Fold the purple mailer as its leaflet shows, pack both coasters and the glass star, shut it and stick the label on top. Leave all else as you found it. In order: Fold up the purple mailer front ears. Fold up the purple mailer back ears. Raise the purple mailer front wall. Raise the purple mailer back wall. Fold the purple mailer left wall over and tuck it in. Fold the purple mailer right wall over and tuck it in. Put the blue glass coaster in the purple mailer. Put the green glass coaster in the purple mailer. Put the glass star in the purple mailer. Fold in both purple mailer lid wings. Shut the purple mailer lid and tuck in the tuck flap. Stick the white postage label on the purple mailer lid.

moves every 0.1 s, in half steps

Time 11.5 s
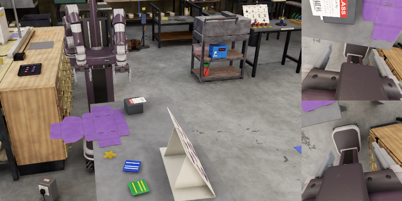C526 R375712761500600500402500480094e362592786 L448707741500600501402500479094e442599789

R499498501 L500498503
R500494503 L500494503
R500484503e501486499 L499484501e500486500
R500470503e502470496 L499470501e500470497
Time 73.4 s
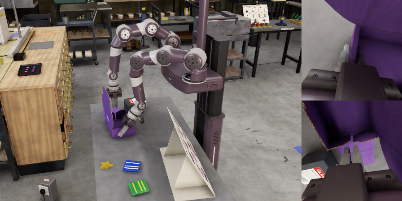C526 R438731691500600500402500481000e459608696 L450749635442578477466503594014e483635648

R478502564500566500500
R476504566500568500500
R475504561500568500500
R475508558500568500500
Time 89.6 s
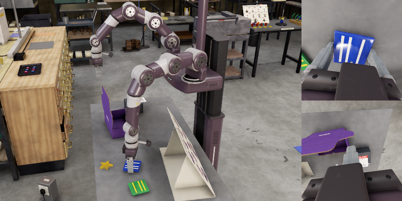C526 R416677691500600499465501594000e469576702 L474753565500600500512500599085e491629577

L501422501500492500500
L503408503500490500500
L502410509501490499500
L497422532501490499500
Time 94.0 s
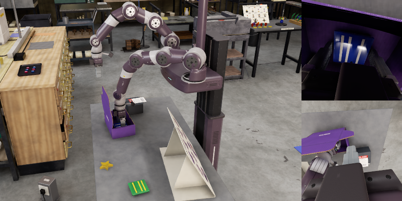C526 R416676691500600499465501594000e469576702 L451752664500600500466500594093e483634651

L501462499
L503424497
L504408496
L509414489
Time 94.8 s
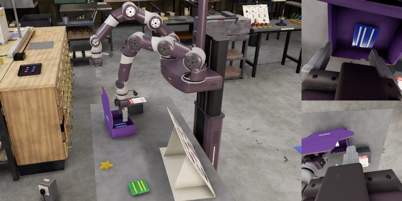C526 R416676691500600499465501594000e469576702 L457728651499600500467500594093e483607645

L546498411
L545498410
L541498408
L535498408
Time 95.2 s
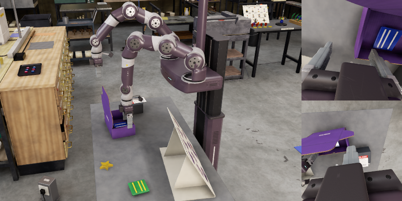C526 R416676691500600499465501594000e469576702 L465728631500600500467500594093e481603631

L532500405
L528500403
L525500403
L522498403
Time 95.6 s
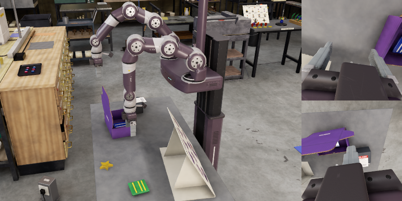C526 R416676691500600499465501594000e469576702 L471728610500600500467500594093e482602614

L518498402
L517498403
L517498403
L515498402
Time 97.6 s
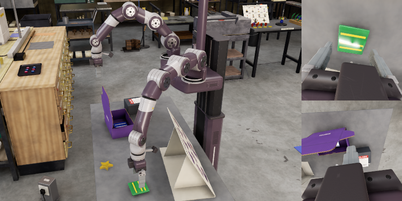C526 R416676691500600499465500594000e469576702 L484740525500600500467500594093e509626558

L500500503
hold
hold
hold
R501500504
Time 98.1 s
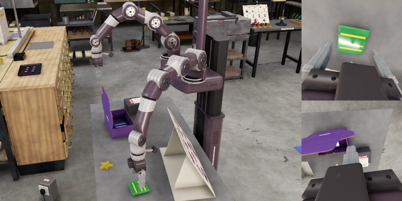C526 R416676691500600499465500594000e469576702 L484740525500600500467500594093e509626558

R501500507
hold
hold
R501498501
hold
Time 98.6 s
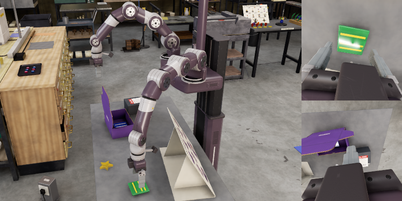C526 R416676691500600499465501594000e469576702 L484740526500600500467500594093e509626558

L501510501
L503534503
L503548503
L501548501
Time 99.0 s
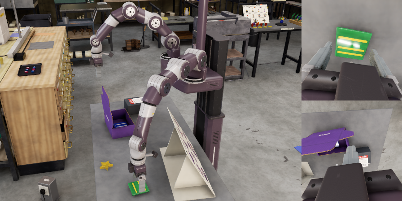C526 R416676691500600499465501594000e469576702 L484748526500600500467500594093e509633558

L500534503
L501520504
L501508501
hold
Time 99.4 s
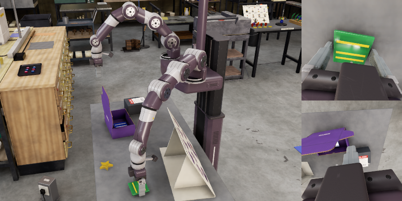C526 R416676691500600499465501594000e469576702 L484753526500600500467500594093e510639559

L501498501
L503498503500498500485
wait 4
L500498503500500500490
hold
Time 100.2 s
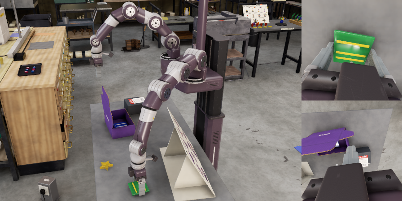C526 R416676691500600499465500594000e469576702 L484753526500600500466500594085e510640559

L501498501
hold
L501492501
L501460501
L501422501
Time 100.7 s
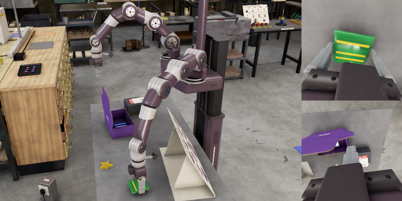C526 R416676691500600500465500594000e469576702 L484747525500600500466500594085e509636558

L501404504
L500406511
L496422534
L492444562
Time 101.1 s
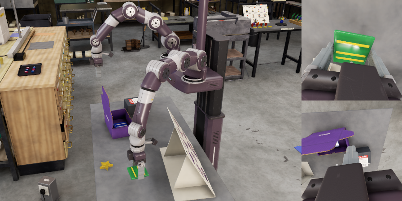C526 R416676691500600500465500594000e469576702 L483730530500600500466500594085e508616559

L487470586
L483486600
L483494603
L485496601
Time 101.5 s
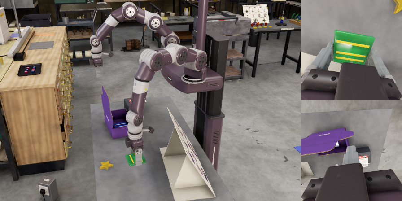C526 R416676691500600500465500594000e469576702 L480728548500600499466501594085e501607568

L485498601
L483498603
L483496603
L485496601
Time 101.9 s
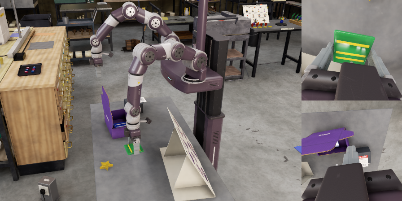C526 R416676691500600499465500594000e469576702 L477728573500600499466501594085e493603581

L485498601
L483498600
Re497504500 L485498601e459496570
L483498603501502501500
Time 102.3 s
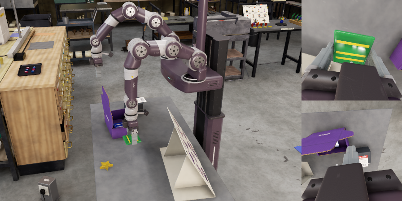C526 R416676691500600499465501594000e469576702 L473728594500600500466500594085e486602596

L484498604
L486498603
L480496600
L479496598
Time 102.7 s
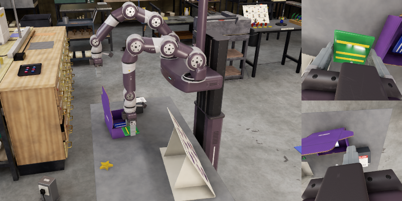C526 R416677692500600499465501594000e469576702 L470728616500600500466500594085e481602614

L475496597
L472498597
L466498596
L463498596
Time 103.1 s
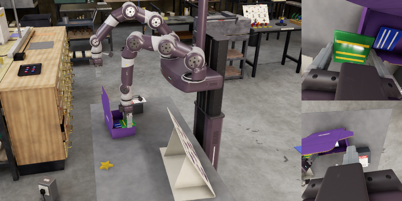C526 R416677692500600499465501594000e469576702 L464728634500600499466501594085e481603632

L461498593
L459498592
L458500590
L460508583
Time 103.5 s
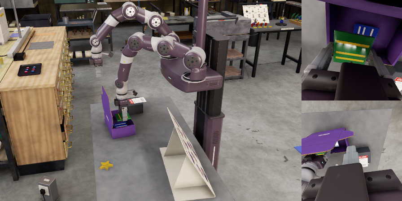C526 R416677692500600499465501594000e469576702 L455729656500600499466501594085e483607646

L469530564
L481554539
L491568517
L498568504
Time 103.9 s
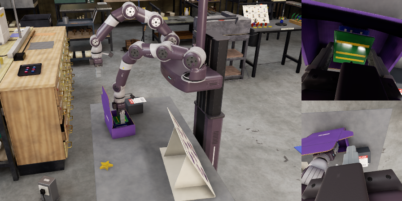C526 R416677692500600499465501594000e469576702 L451741664501600499466501594085e483621651

L501542499
hold
hold
hold
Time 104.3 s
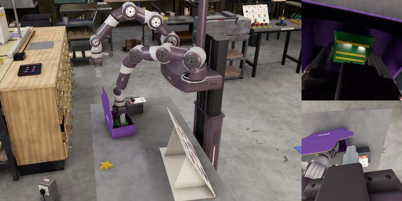C526 R416677692500600499465501594000e469576702 L451745664500600500466500594085e483626651

hold
hold
R503498494 L503498497
hold
hold
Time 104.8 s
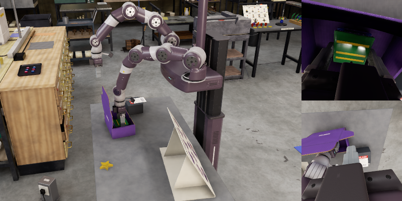C526 R416676691500600499465501594000e469576702 L451745664500600500466500594085e483627651

R504496499
hold
L501498499
L501510499
L503520497
L503516497
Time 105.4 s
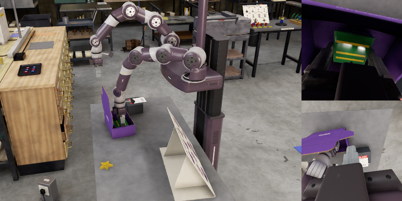C526 R416676691500600499465501594000e469576702 L451747664500600499466501594085e483629651

L501508499501500501510
L503502500501500501508
L503500500500500500500
L501496499
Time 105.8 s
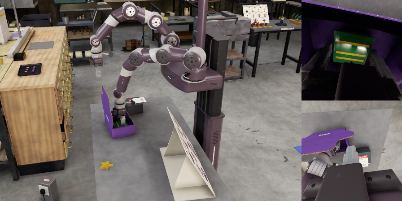C526 R416676691500600499465501594000e469576702 L451749664500600500466500594093e483631651

L501490499
L501460499
L503428497
L507414490
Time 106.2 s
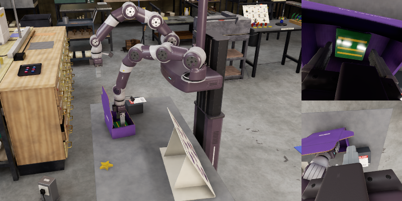C526 R416676691500600499465501594000e469576702 L450741663499600500466500594093e482622651

L515418478
L526442452500500500500
L538470427501500501500
L543488414500500503500
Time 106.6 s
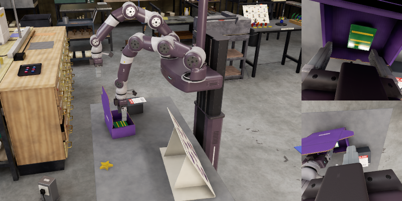C526 R416676691500600499465501594000e469576702 L455728654498600501467499594093e483607645

L543494411500500503500
L538498408500500503500
L529498405498498504500
L517498403498498504500
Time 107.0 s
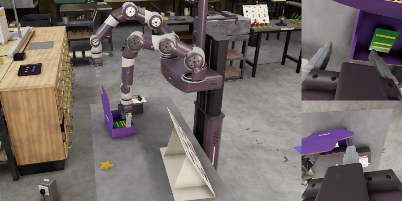C526 R416676691500600499465501594000e469576702 L463728634495600501466498594093e481603631

L503498402498500504500
L490500403497500506500
L479500403497500506500
L470498403497500506500
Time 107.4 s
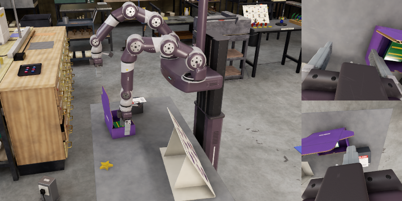C526 R416676691500600499465501594000e469576702 L461728614492600499466498594093e481603615

L463498404497500506500
L461498405497500506500
L461498405496500504500
L463498406496500504500
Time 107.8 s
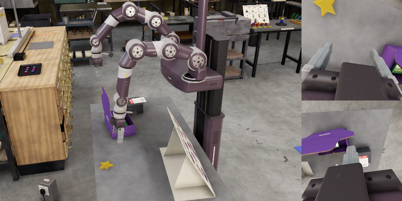C526 R416676691500600499465501594000e469576702 L452728594488599497466499594093e482606602

L463498406496498504500
L464498408494498505500
L464500411494500505500
L468512421496500504500
